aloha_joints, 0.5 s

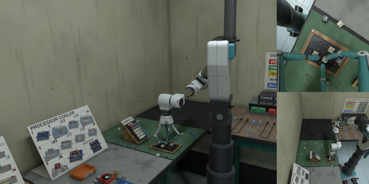R joints 34 45 -84 126 39 -86 92, 333 -121 9, 0 0 -100, 98 -19 0, 23, tips 0 -18 167, 16 9 167, -15 9 167. Torso joints 505. Base. Camera -156 1266 724, 42 -88 -24, -91 -42 -6
[0.599, 0.788, -1.458, 2.204, 0.676, -1.499, 1.600, 0.13, 0.000, -0.018, 0.167, 0.016, 0.009, 0.167, -0.015, 0.009, 0.167, 0.505, 0.000, 0.000, 0.000]

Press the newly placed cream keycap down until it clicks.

[0.608, 0.787, -1.450, 2.201, 0.689, -1.503, 1.593, 0.12, 0.000, -0.015, 0.167, 0.014, 0.008, 0.167, -0.013, 0.008, 0.167, 0.505, 0.000, 0.000, 0.000]
